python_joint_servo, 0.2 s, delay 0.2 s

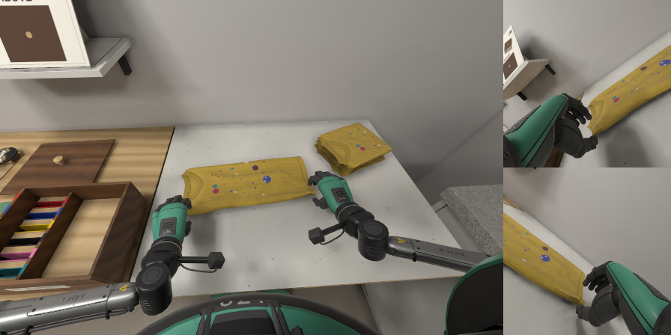R joints 1 75 -50 132 -39 -50 102, 391 -224 879, 50 4 -86, 86 7 50, 36, tips 15 22 124, 21 72 126, 4 72 126, -12 73 122, -28 75 110. L joints 30 60 -89 136 -38 -83 100, 344 148 880, 49 4 -87, -87 -8 -49, 30, tips 15 -24 124, 21 -70 125, 4 -69 125, -13 -70 121, -28 -72 109. Torso joints 322. Base. Head -5 48. Camera 101 -7 1372, 63 -6 -78, -9 -100 0
right.servo_j([0.018, 1.309, -0.878, 2.302, -0.681, -0.879, 1.785])
right.gripper.move(0.036)
right.move_thumb(0.015, 0.022, 0.124)
right.move_index(0.021, 0.072, 0.126)
right.move_middle(0.004, 0.072, 0.126)
right.move_ring(-0.012, 0.073, 0.122)
right.move_little(-0.028, 0.075, 0.110)
left.servo_j([0.524, 1.047, -1.547, 2.381, -0.665, -1.456, 1.751])
left.gripper.move(0.030)
left.move_thumb(0.015, -0.024, 0.124)
left.move_index(0.021, -0.070, 0.125)
left.move_middle(0.004, -0.069, 0.125)
left.move_ring(-0.013, -0.070, 0.121)
left.move_little(-0.028, -0.072, 0.109)
torso.move(0.322)
base.move(0.000, 0.000, 0.000)
head.move(-0.086, 0.836)

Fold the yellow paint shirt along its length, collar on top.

right.servo_j([0.024, 1.422, -0.838, 2.425, -0.591, -0.922, 1.777])
right.gripper.move(0.046)
right.move_thumb(0.015, 0.018, 0.124)
right.move_index(0.021, 0.077, 0.126)
right.move_middle(0.004, 0.077, 0.126)
right.move_ring(-0.012, 0.077, 0.122)
right.move_little(-0.028, 0.079, 0.109)
left.servo_j([0.539, 1.086, -1.508, 2.499, -0.614, -1.504, 1.682])
left.gripper.move(0.042)
left.move_thumb(0.015, -0.019, 0.124)
left.move_index(0.021, -0.075, 0.125)
left.move_middle(0.004, -0.075, 0.125)
left.move_ring(-0.013, -0.075, 0.121)
left.move_little(-0.028, -0.077, 0.109)
